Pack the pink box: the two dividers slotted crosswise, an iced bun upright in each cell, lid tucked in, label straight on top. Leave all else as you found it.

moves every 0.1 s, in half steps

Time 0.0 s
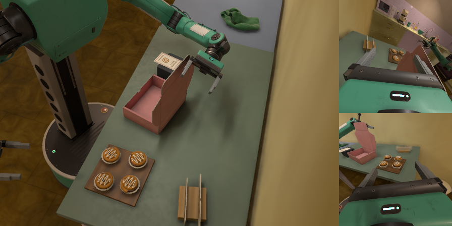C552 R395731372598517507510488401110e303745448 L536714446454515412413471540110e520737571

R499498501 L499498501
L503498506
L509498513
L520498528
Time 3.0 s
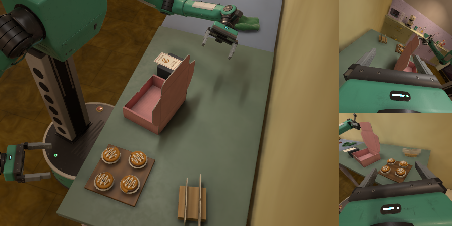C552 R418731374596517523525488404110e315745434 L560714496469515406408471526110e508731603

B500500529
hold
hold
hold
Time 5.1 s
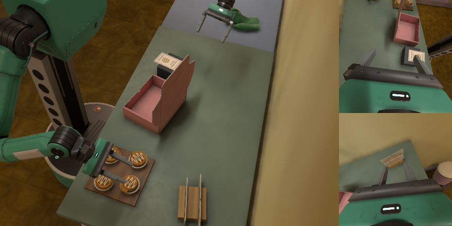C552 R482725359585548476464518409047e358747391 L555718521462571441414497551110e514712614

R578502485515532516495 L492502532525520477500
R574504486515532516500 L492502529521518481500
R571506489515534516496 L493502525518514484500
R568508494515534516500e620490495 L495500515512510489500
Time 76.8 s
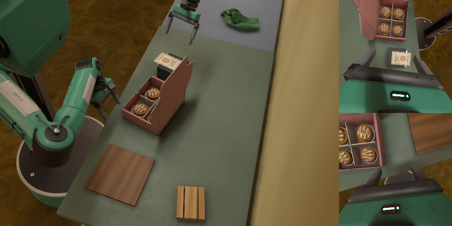C552 R453752440534593484457500410082e431684359 L517719515472586458417500556110e475705601

B472444519
B475450517
B479457515
B484466511
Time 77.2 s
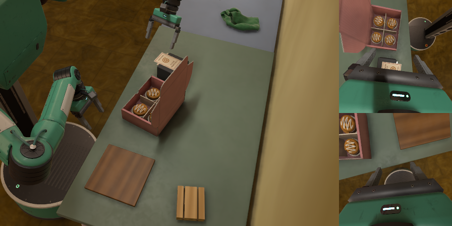C552 R439752429535593486462500408082e420684347 L499719507474587457414500552110e451705590

B489477508
L500500503 B494489504
hold
hold
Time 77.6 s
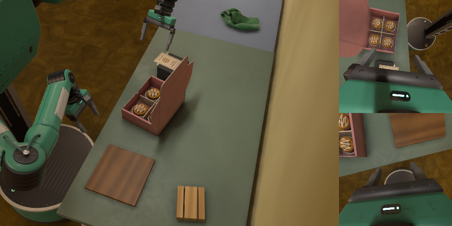C552 R436752427535593486463500407082e417684343 L495719505475587457414500551110e445705587

hold
hold
hold
R502496496500496500500 L503496494500500500497
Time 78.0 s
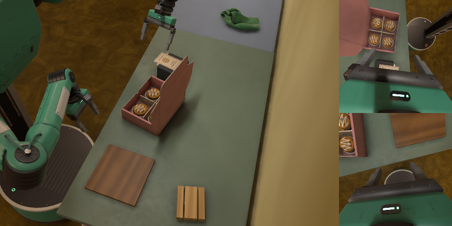C552 R436752427535593486463500407082e417684343 L495719506475586457414500551110e445705587

R509492497501492499497 L516498496500500500488
R520488495500486497500 L534500493
R529482493500480497497 L550500489500500500486e532494464
R539476489502472496500 L569500483e543490452
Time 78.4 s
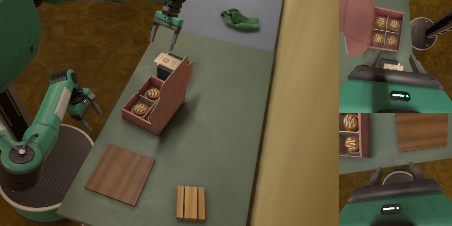C552 R441750426537592490474500403076e416681341 L504719504474586456414500551084e449704583

R546472488503468494496 L581500479501500499484e549484444
R547470486502464496500 L589502478e553480434
R550468486502464496496 L593500479501500499486
R549468488502464496500 L594500481
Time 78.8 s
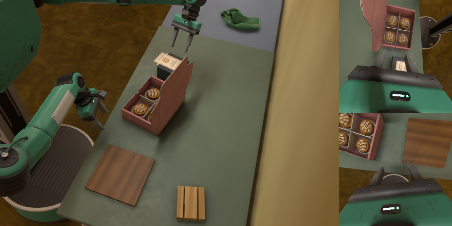C552 R451745424540591499496501400068e411674334 L521720501474586457414499551054e459700570

R549470488503464494496 L588500481500498497491
R549470488503462494500 L576500482
R549468488503462494496 L560500485501500499497
R547468486502464496500e482468484 L540500490501500499500
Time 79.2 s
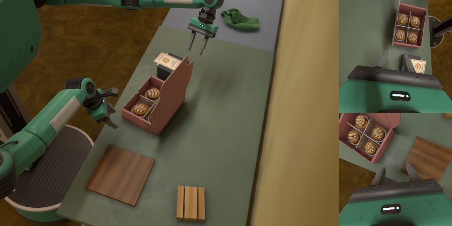C552 R461739422541590512523502403060e406669329 L537720498474586457414499551042e468695555

R549468488502464496496 L524500494
R547468489500464494500
R547470489502464493497 L500498500
R547470486503462494500
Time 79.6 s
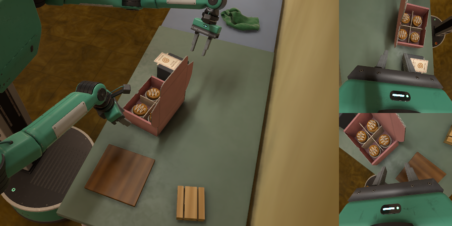C552 R473732419539589525550502413053e403664327 L541720497474587457414500551042e469693552

R547468486502462496496
R547468486500464494500
R546470488500464494496
R544470486502464496500
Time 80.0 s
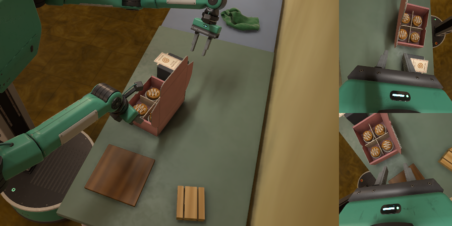C552 R482727417534588534569502427045e403663327 L541720497475587457414500551042e469693552

R543470487502464496497
R539474489500468494500
R530480491500474494500
R519486494500484497500
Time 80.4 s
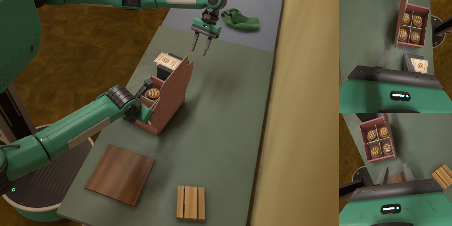C552 R490722415527587542584500445042e405665329 L541720497475587457414500551042e469693552

R512490495501490499500
hold
hold
hold
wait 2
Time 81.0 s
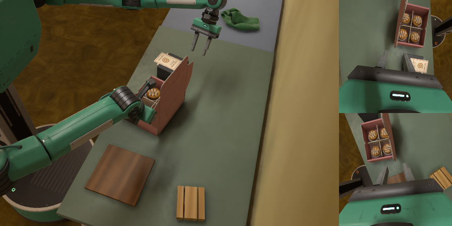C552 R492721414526586544586500449042e406666330 L541720497474587457414500551042e469693552

R497498500
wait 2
R498506504499498499500 L494506497
R498516510499498499497 L492516491
R501534518 L485534484500498497500
R503548524499498499497 L481548477500498497497
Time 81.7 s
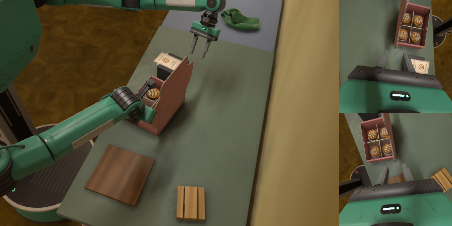C552 R492724416526586543586499450039e407668331 L540724495475587457414500550042e468696553

R508556526e525522524 L480554475
R509552524499500499497 L481552474500500500497
R510548523 L483548475
R509542522500500500497 L484542477500500500497
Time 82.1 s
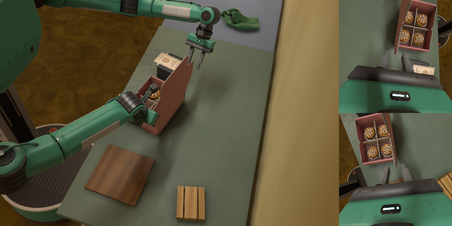C552 R495736422526587543587499450033e412672335 L536735490476587457413501550036e466703553

R508532514 L485532481
R504522510500500500497 L488522487500500500497
R501510504 L493508493
R499502501500500500497 L497500497500500500497
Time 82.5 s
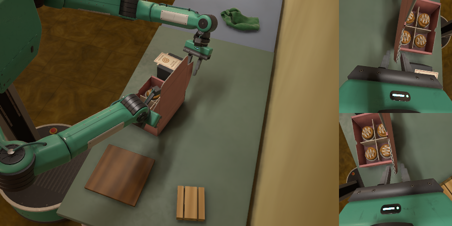C552 R496741424525587543587499450027e414675338 L535741487476587457413501550030e465706552

hold
R497498500500500500497 L497498500500500500497
hold
R497498500499500499497 L497498500499500499497
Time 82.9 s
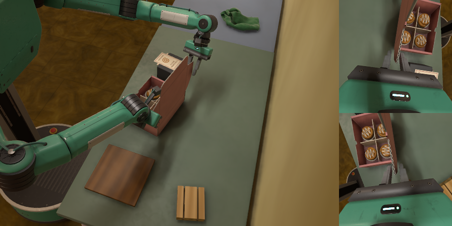C552 R496741424525587543587499450021e414675338 L535741487476587457413500550024e465706552

Le504492499
R497496500500500500497 L496496498500500500497
hold
R499498499501500499497 L496498498500500500497
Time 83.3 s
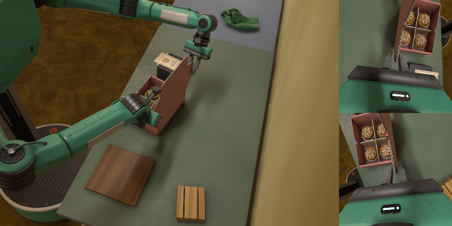C552 R496741425525587542587499450015e414675338 L535741487476587457413501550018e465705553

L497498500
R496498498500500500497 L497498500500500500497
hold
R497498500500500500497 L497498500500500500497
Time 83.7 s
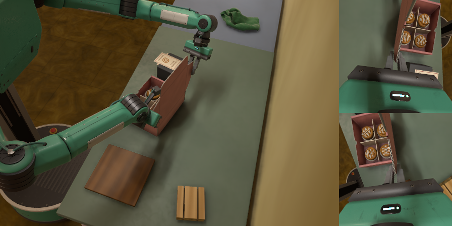C552 R496741424526587543587499450008e414675338 L535741487476587457413501550012e465705553

hold
R497498500500500500497 L497496500500500500497
hold
hold
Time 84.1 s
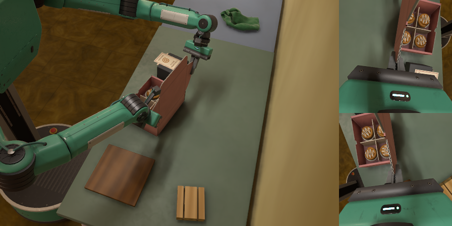C552 R496741424526587543587499450002e414675338 L535741487476587457413501550002e465705553

R497498500500500500507
hold
hold
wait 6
R496498498500504500500 L496496498500496500500
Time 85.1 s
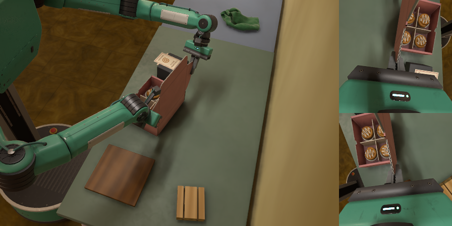C552 R496741424526587543587499450002e414675338 L535741487476587457413501550002e465705553

R494498500500508500500 L494496500500490500500
R491498503500516500500 L491496503500484500500
R490498507500522500500 L490496504499476499500
R488498508499530499500 L486496505499470499500
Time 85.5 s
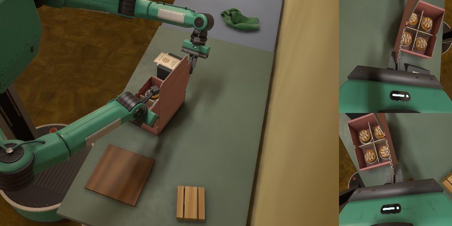C552 R495741425530587540581499442002e414673338 L534741488481587454408501540002e463707557

R485500511499536499500 L483496505499464499500
R485498511500538497500 L481496504499462499500
R485500511500538497500 L480498502497460497500
R487500512500538497500 L482500501497460497500
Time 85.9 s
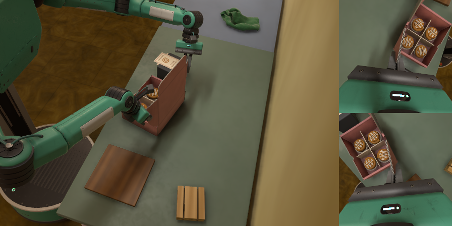C552 R493741427542586530563497422002e414670338 L531741489495586450401503515002e457711567

R487500515500540497500 L482500501497460497500
R487502515499540496500e522502523 L480500499496462496500
R487502515499538496500 L479500501496462496500
R488504517497538494500 L477500499493462495500
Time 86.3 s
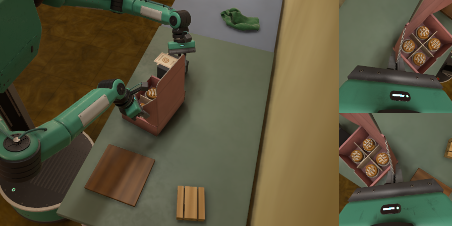C552 R491741430553584515536494407002e417670342 L527741489514584448402506483002e450714575

R489504518497538494500 L479500498493462495500
R488504517499538493500 L480500496493462495500
R491506517500538492500 L480500496492462494500
R491506517500538492500e528520545 L479502495490464493500
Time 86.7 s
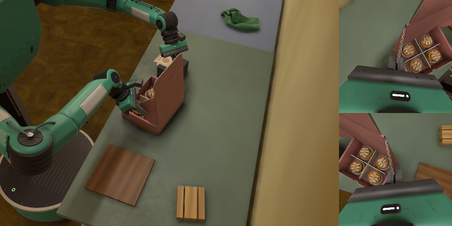C552 R489742433560580499508492401002e422674348 L523742489531581450410508456002e443716581

R491508517500536492500 L479502492490466493500e466550496
R492508515500532492500 L481500491489468494500e451616444
R492508512500530492500 L482502492490470495500e436654401
R494508514500530492500 L483504494489470494500e428650378
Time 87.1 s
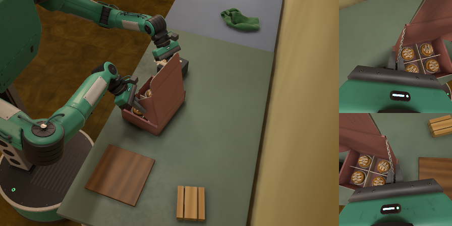C552 R488743436564575484484493402002e427678357 L520743488546576454423508436002e434735573

R494510514500532492500 L483504494486468494500e424630368
R494510517500534489500 L482506495485466492500e422612363
R494512517502534487500 L480506494485466492500e422592360
R492514515499532484500e518526554 L480508494483468491500e417572372
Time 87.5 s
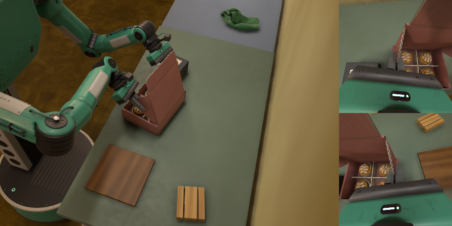C552 R487744440566568469460497408002e431683367 L517744488560569460442504419002e418758547

R490518515498528480500e520508560 L479512495479472486500e409556393
R485522514492522477500e522494564 L479518501478480479500e400544418
R481528512487512474500e520488566 L477522505478492474500e395534439
R480528511484504474500e517488563 L480522508481498471500e401524452
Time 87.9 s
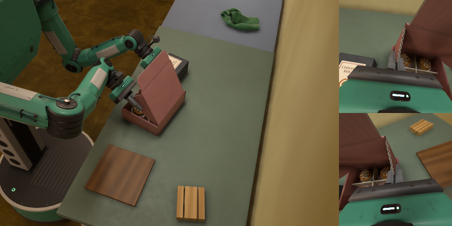C552 R485748443574551457449501414002e435682380 L513748488575552458452499413003e397768529

R481526506485500475500e513486561 L483520508484500474500e415516456
R487522504489500483500e509492551 L488516505489500480500e441508460
R490516501492500488500e506500533 L491510503493500487500e464502468
R493512498 L494506500497500494500e482500478
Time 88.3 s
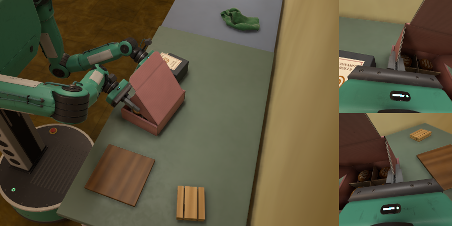C552 R483751444581537454450501413002e437680391 L511751490581537454451499413002e383770522

R494508497499502499500
L497500500
L497500500501498501500
hold
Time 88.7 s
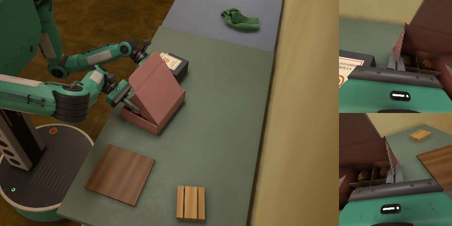C552 R482751444581536453450501414002e437681391 L511752490581536454451499413002e381770521

hold
R497504497501500504528
hold
L499496499
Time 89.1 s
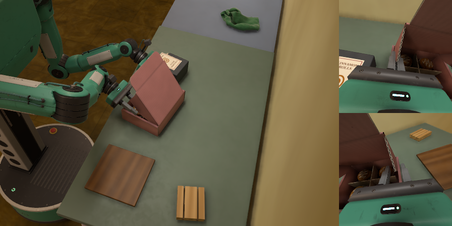C552 R483752444580537454450501414030e437681391 L511752490581537455452499412002e382770521

R496498498500502500500
R493498501
R484498506
R471496513
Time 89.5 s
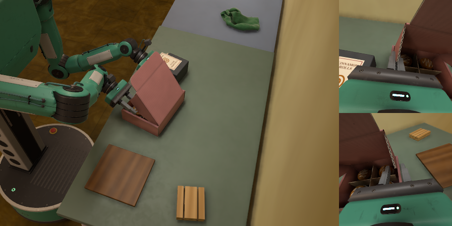C552 R481752445580537453449501414030e437681392 L511752490581538455452499412002e382770520

R452492525e505488528
R441488536e507476546
R432482544499498501500
R442472543498490507504
